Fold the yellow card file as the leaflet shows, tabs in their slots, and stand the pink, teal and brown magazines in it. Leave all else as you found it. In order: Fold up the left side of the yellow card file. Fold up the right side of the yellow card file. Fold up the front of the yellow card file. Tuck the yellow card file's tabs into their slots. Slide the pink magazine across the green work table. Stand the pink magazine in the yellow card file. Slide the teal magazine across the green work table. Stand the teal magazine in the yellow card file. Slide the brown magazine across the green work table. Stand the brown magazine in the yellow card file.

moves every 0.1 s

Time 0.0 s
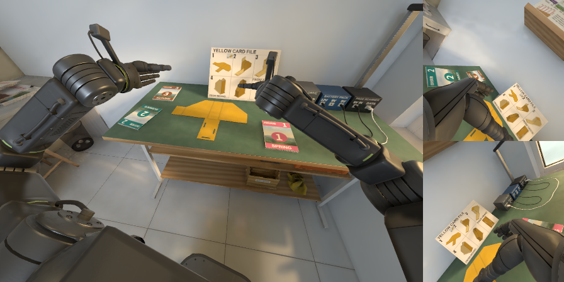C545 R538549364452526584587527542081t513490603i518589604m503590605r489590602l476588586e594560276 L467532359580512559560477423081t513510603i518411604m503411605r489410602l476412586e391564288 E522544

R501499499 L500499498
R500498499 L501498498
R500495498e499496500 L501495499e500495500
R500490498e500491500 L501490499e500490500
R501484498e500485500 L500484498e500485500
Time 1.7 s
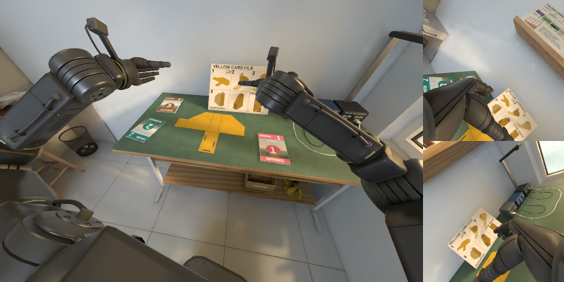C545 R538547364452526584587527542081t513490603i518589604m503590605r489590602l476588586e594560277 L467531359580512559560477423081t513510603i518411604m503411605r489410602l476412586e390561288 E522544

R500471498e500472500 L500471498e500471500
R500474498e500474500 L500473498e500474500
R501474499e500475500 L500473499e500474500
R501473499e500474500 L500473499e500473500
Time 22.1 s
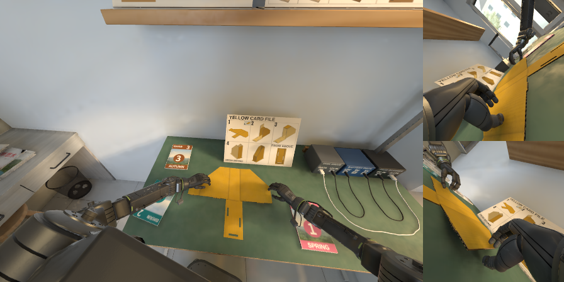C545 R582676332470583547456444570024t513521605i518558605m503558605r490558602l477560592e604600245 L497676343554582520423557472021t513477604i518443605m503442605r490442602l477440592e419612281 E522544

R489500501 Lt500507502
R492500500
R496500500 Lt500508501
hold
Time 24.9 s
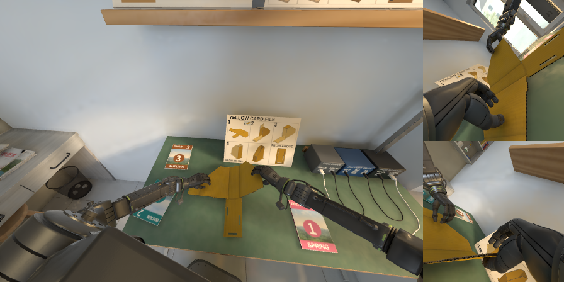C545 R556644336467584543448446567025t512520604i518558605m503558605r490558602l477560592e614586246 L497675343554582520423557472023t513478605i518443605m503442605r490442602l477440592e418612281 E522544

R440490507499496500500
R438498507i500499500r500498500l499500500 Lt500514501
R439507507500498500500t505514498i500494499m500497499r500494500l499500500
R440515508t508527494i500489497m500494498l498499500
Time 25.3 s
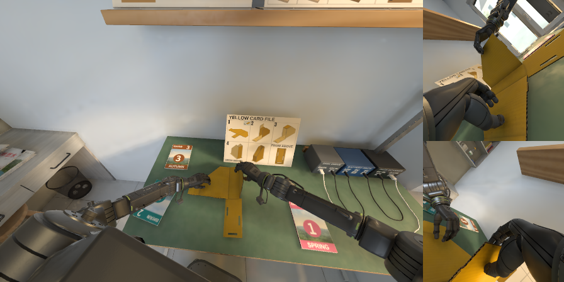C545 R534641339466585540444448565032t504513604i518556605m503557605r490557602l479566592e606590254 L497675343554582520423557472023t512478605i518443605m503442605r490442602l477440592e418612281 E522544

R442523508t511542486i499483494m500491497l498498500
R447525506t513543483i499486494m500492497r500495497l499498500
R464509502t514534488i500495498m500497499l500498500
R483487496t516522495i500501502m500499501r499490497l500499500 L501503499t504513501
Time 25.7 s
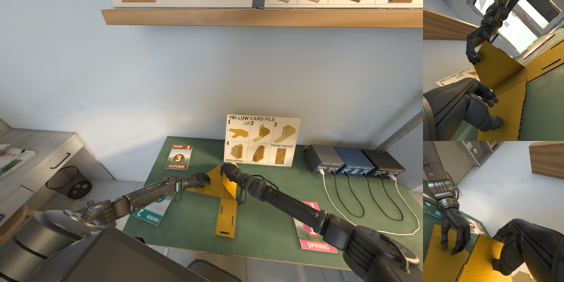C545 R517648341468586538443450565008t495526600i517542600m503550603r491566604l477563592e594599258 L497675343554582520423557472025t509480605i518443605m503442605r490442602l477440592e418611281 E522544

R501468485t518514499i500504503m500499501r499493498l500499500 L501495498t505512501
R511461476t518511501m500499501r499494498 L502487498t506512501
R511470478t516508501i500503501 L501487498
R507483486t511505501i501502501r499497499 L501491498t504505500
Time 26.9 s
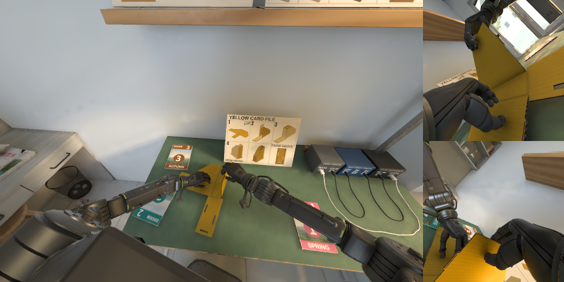C545 R519636333466585540445447565011t513527604i518550605m503552606r490562603l477560592e602597251 L497671342554582520423557472025t514480604i518443605m503442605r490442602l477440592e415609281 E522544

Rl501500500 Lt499499500
hold
hold
R510503500500498501500 L500495499
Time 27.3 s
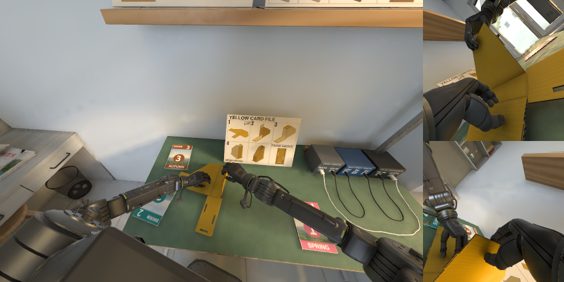C545 R520636333466585540445447564011t513527604i518550605m503552606r490562603l477559592e602597251 L497671342554582520423557472024t513479604i518443605m503442605r490442602l477440592e415609281 E522544

R521505501499496502500l500501500 L500492499
R530507501499495503500 L502491499
R533507502499494503500t500494500i500507500m500506499r499495499l500501500 L504492499
R533507502499494503500m500507499r499494499 L507495498
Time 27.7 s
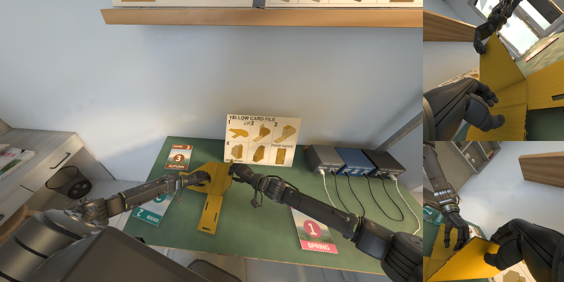C545 R529638334461584537443446561017t513525604i518554605m503555605r489562603l476558592e607590252 L497669342554582520423557472024t513479604i518443605m503442605r490442602l477440592e414608281 E522544

R533507502499494504500m500507499r500493499 L509497498
R533507502499494504500m500502500r500493499 L511499498
R532507501499494503500l502503500 L512500498
R529507501499495502500m500498500r500494499l502504500 L512500497
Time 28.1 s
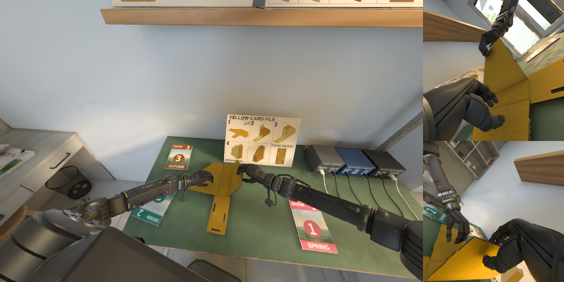C545 R539641335455582534441444558024t513522604i518557605m503559605r489559603l476557591e610581255 L501669342554582520423557472024t513479604i518443605m503442605r490442602l477440592e415609282 E522544

R526508501498495502500r500494498l502505501 L511500497
R521509501499496502500r500494498l502506501 L511500497
R516511500499496502500 L511501498
R512511500499497501500l503505500 L512502498
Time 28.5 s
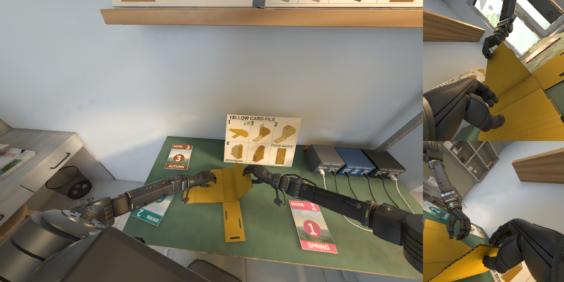C545 R546644335451582530440443556024t513521604i518557605m503558605r489559602l475558592e610578257 L505669341554582520423557472024t513479604i518443605m503442605r490442602l477440592e417610283 E522544

R511511500499497501500l503506499 L513503498
R507508500r500494498 L513504497
R504504499 L513505497
Rr500493498 L513505497
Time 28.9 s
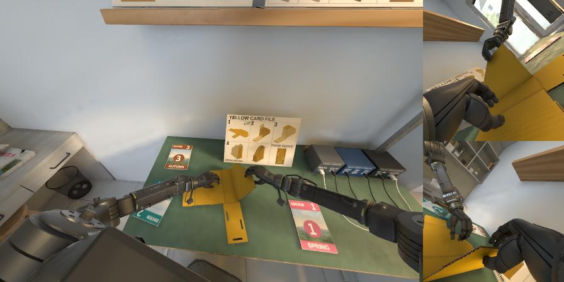C545 R548647335449581529439443555024t513521604i518557605m503558605r489559602l475559591e608579258 L509671341554582520423557472024t513479604i518443605m503442605r490442602l477440592e420611283 E522544

L513505497
L514505497
L513506497
Rt500500501 L513506497
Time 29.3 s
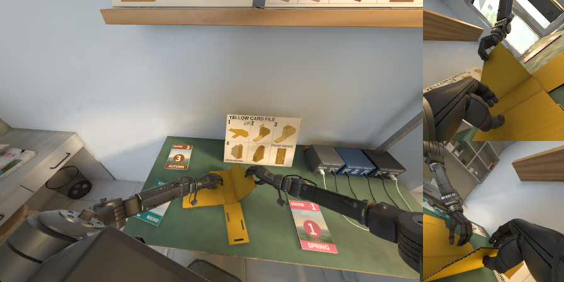C545 R549647335450581529439443555024t513521604i518557605m503558605r489559602l475559591e608579258 L514673340554582520423557472024t513479604i518443605m503442605r490442602l477440592e424613283 E522544

Rl504506500 L513505497
Rr500492498 L513505498
L513505498
Rl505506500 L513505498
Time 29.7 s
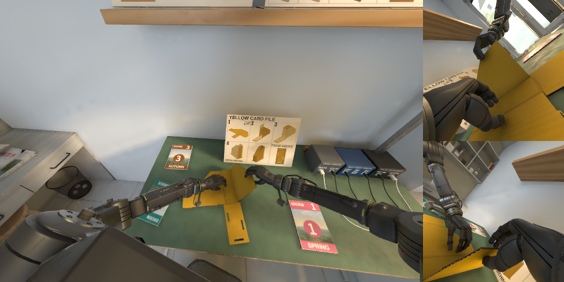C545 R549647335450581529439443555024t512521605i518557605m503558605r489559602l475559592e608579258 L518675340554582520423558472024t513479604i518443605m503442605r490442602l477440592e428615284 E522544

Rl506506500 L513505497
L509503498
Rl507507500 L505502498
Lt500503501
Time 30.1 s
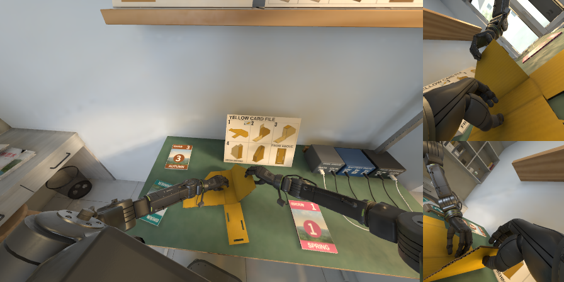C545 R549647335450581529439443555024t512521605i518557605m503558605r490559602l475559592e608579259 L521676340554582520423557472021t512476604i518443605m503442605r490442602l477440592e431616284 E522544

Rl508507499
Rr500491498l506507499 Lt500504501
Rl504507500 Lt500505501
Rl506507499 Lt500506501
Lt500507501
R499499500
Rl505507500 Lt500508501
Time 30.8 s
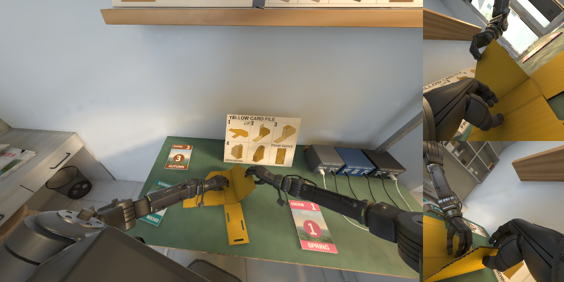C545 R548647335449581529439443555024t512521605i518557605m503558605r490558602l476558592e608579259 L521676339554582520423557472021t512476604i518443605m503442605r490442602l477440592e431616284 E522544

Rl507508500
Rl505507500 Lt500508502
Rt500500499l504507500 Lt501509502
Rl505507499
hold
Rr499493497l505508499 L500502500500501500500t501510501
R501500499500502500500 L501502501500503500500
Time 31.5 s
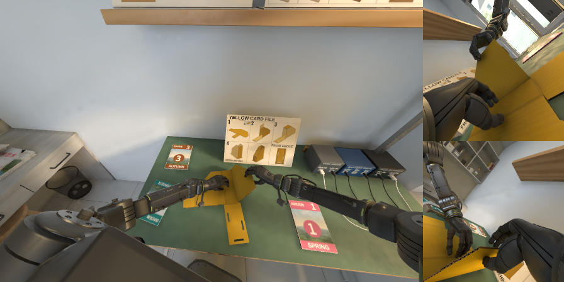C545 R548647335450581529439443555024t512520604i518557605m503558605r490557602l475558591e608579259 L521675340554582520423557472022t513477604i518443605m503442605r490442602l477440592e431616284 E522544

R503499499501504500500 L503502503500505500500t500511501
R504499499501507500500l504508500 L505502505500506500500
R505499499501508500500r500493498 L506502507500508500500
R505500498500509500500 L507503508500509500500t498510501
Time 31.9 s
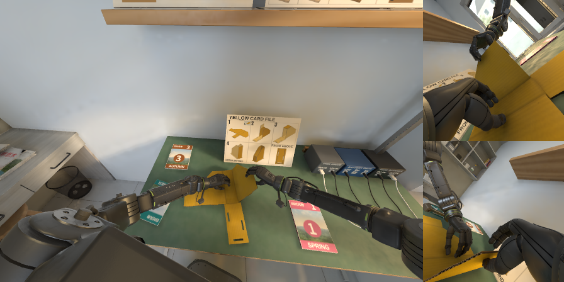C545 R550647336452581533443443559027t511518604i518557605m503558605r489555601l478565592e610580256 L523675342555582515421557478024t516479605i518443605m503442605r490442602l477440592e433615288 E522544

R505500499500509500500t502504500r500497499l501498500 L507503509500509500500t496509501
R504500499500509500500t503505500l500496500 L507503509500509500500
R504500499500509500500r500498500l499495500 L507503509501509500500t494509501
R504499498500509500500t504506500r500499500 L507503508501509500500t493509501
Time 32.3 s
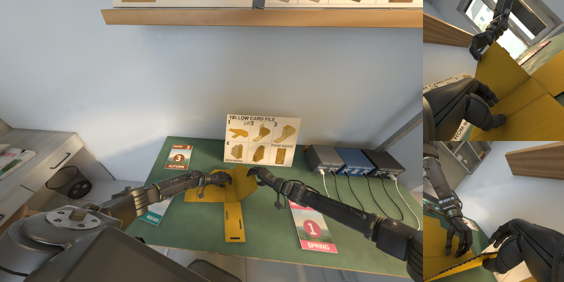C545 R551647336456582537450443565027t511518605i518557605m503558605r489556602l477561592e612583251 L525675344557582509419558486024t516479605i518443605m503442605r490442602l477440592e438613294 E522544

R504499498500508500500t504507500 L507502507500508500500t493509501
R503499498500507500500 L506502506500506500500t492509500
R502500498500505500500t505507499r501499499 L504502504501505500500t492509500
R502500499 Lt492509500
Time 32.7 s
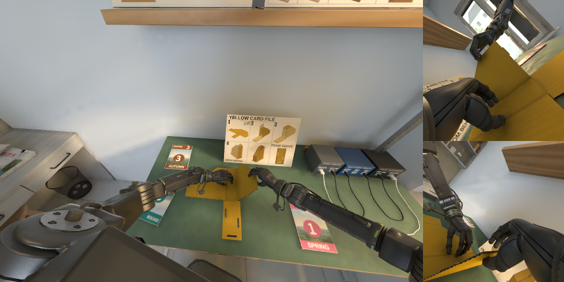C545 R552647335459582540454443568025t511520605i518557605m503558605r489557602l477560592e613587247 L527675346557582505419557492024t514479604i518443605m503442605r490442602l477440592e443612297 E522544

Rl500499500 L500502501501501500500
Rt504506499r500498500
Rl500498500 Lt492508500
hold
Lt494508501
Rl501499500
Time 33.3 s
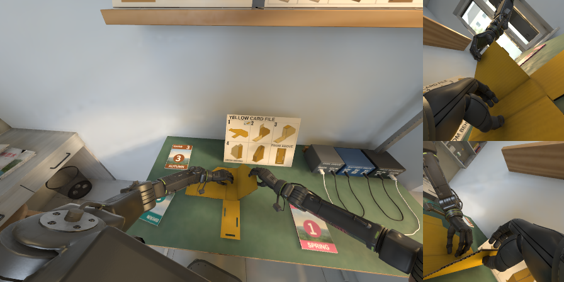C545 R553647335459582541455443568023t513521605i518557605m503558605r490558602l476560592e613588246 L527675346557582505418557493024t512479604i518443605m503442605r490442602l477440592e444612298 E522544

R498499500
Rr499498499
hold
Rt503504498
R499500500 Lt495508500
hold
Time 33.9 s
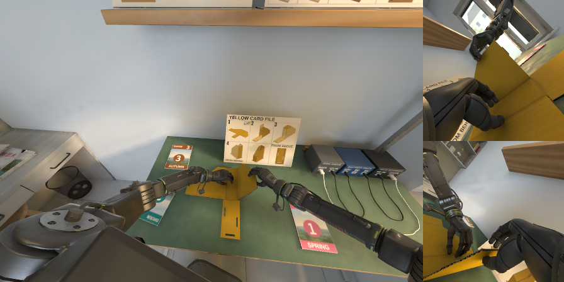C545 R552647335459582541454443568024t513521604i518557605m503558605r489558602l476560592e612588246 L527675346557582505418557493024t512479605i518443605m503442605r490442602l477440592e444612298 E522544

hold
Ri500507500m500507500r500507500l501496500
Ri500515500m500514500r500515500l501493500 Lt496508501
Rr501516500l502491500
Rr502516499l501496500
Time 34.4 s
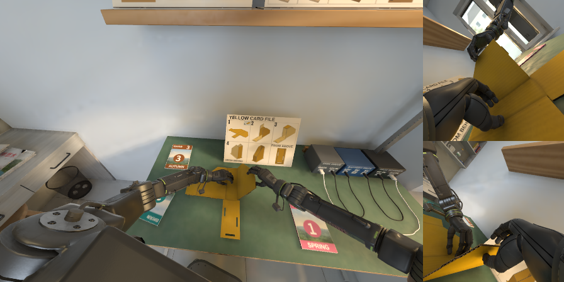C545 R552647335459582541455443568034t515524603i518571605m503570605r490573602l478552592e612588246 L527675346557582505418557493024t512479605i518443605m503442605r490442602l477440592e444612298 E522544

Rm500503500r500506499l500502500
Rr499499500l500504500
Rr499495500l500504500
Lt497509500
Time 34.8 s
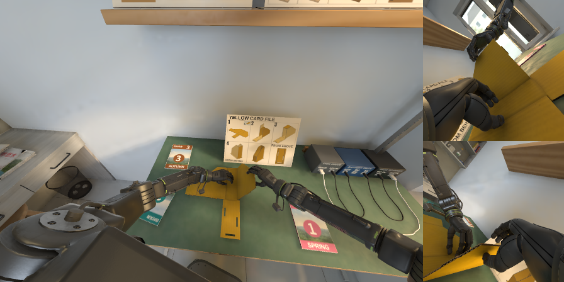C545 R552647335459582541455443569035t515525603i518572605m503572605r490573601l478556592e612588246 L527675346557582505418557493024t512479605i518443605m503442605r490442602l477440592e444612298 E522544

Rr500498500
hold
hold
Lt497508501
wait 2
R508502498501502496500t497496501i500493500m500494500r500494501l499503500 Lt498508501
R517505497502504493500i500488500m500489500r500488501
R523508496502504492500i500487500m500488500r500488500
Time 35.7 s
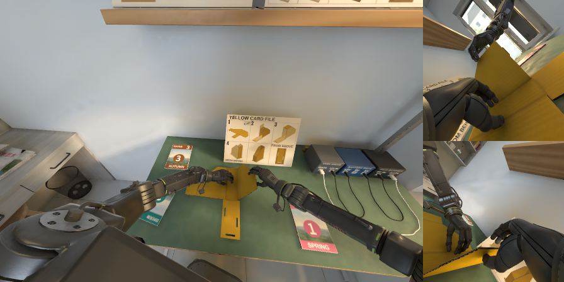C545 R554647335462583542454444569032t514522604i518566605m503567605r490567602l477559592e613589244 L527675346557582505418557493024t512479604i518443605m503442605r490442602l477440592e444612297 E522544

R524511496502503493500t499502500i500499500m500500499r500495500l500506500 L499500499
R523512497501502495500t501519495i499494499m500499499r500498500l500503500 L499493498
R520512497t500500501i500497500m500496500r500497500l500499500 L498485494
R513508498t501509498i500492499m500494500 L495482481500499500500t499505501
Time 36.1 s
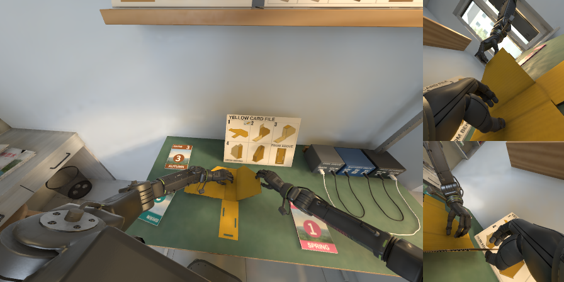C545 R563651334469584544453446569016t513531602i517558604m503562605r490561602l477562592e614589241 L527674345557582506418557493030t510485605i518443605m503442605r490442602l477440592e442611297 E522544

R506504498t499490503i500501501m500500501r500498500l500498500 L493483465500497500500t501496500
Rt500496500i500501500m500500501r500499500 L490488449500496500500t502493499
Rt499492502i500502501m500499501 L489493438500495499500t502493499
Rm500498500 L492497433500496499500
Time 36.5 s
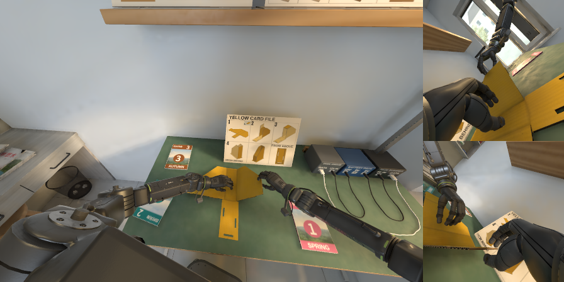C545 R564653334469584544452446570022t513524604i518558605m503559606r490558602l476560592e614589241 L524669331556582508418557489026t512481605i518443605m503442605r490442602l477440592e427611291 E522544

L498500434500496499500
Rt500499500 L510503441
L521507450499498499500
L524510464
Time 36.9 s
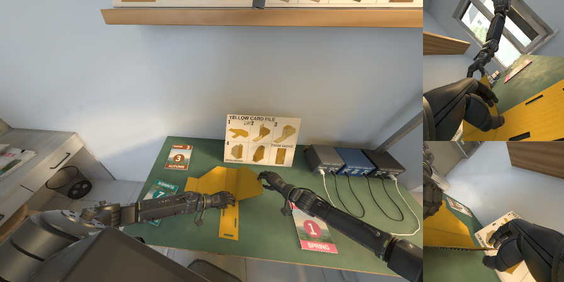C545 R564653334470584544452446570024t512522605i518558605m503558605r490558602l476560592e614589242 L527670311556582510419557486024t512479604i518443605m503442605r490442602l477440592e422614280 E522544

L520513477
L512514488
L505514494
L501510498
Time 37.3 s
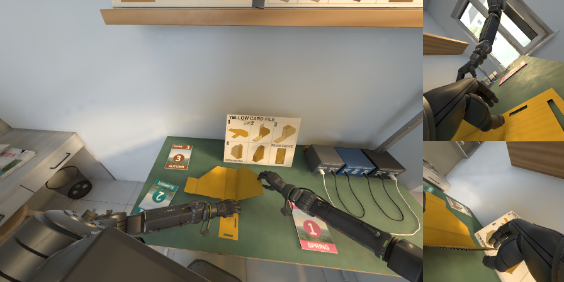C545 R564653334469584544452446570024t512521605i518558605m503558605r490558602l476560592e614589242 L532675305557582510420558485024t512479604i518443605m503442605r490442602l477440592e427618275 E522544

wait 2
R500500499 Lt500503501
hold
Lt500504501
Lt500505501
Lt500506501
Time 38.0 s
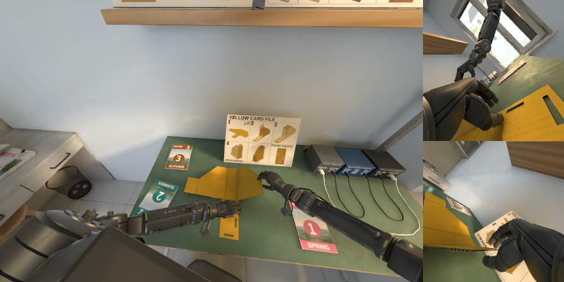C545 R565653334470584544452446570024t512521605i518558605m503558605r490558602l476560592e614589242 L532676306557582510419557485021t512476604i518443605m503442605r490442602l477440592e428619275 E522544

hold
R501499499 Lt501507501
hold
Lt501508501
R499500499
Lt501509501
hold
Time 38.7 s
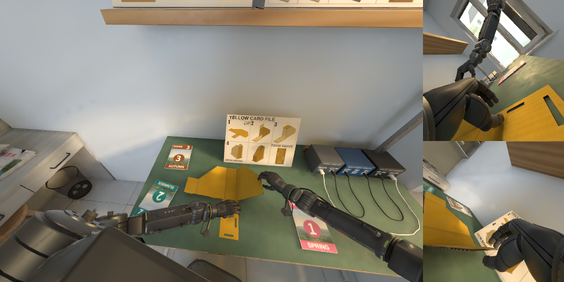C545 R565653334470584544452446570024t512521605i518558605m503558605r490558602l476560592e614589242 L532676306557582510419557485022t513477604i518443605m503442605r490442602l477440592e427619275 E522544

R495495500 L500502499
R487488500 Lt500509502
R475481501500499500500 Lt500510502
R464475503500498500500
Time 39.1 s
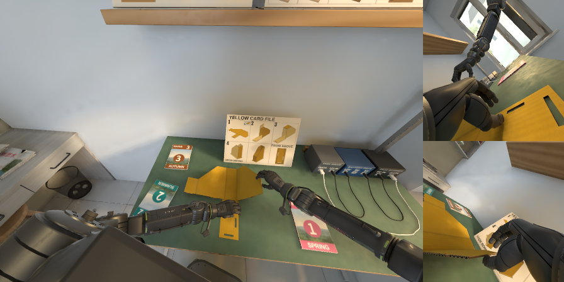C545 R562651334470584544453446570024t512521605i518558605m503558605r490558602l476560592e614589241 L532676306557582510420558485022t513477604i518443605m503442605r490442602l477440592e427619275 E522544

R456474505500497500500 L500502499t501511502
R450476506500497499500
R445481507500497499500t501500500
R443487507500497500500 Lt501512501
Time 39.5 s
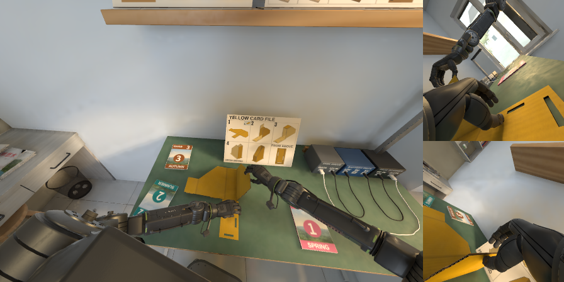C545 R545642336469585543450447568025t512521605i518558605m503558605r490558602l476560592e611592245 L532676306557582510419557485022t512477605i518443605m503442605r490442602l477440592e427619275 E522544

R441495507
R442503507500498500500 Lt501513501
R443511507
R445519507t501501499 Lt501513501
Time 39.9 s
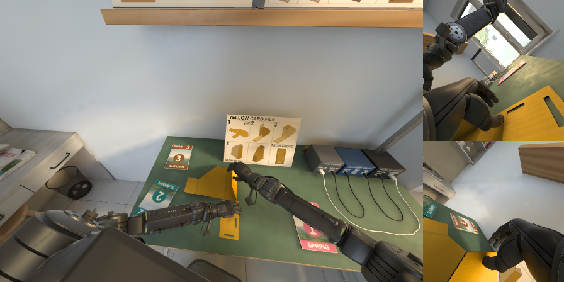C545 R526642339468585542448447567025t512520605i518558605m503558605r490558602l476560592e599600251 L532676306557582510419557485022t512477604i518443605m503442605r490442602l477440592e428619275 E522544

R447526506
R451532506500500500500 Lt501514501
R461524503
R477503500t502501500
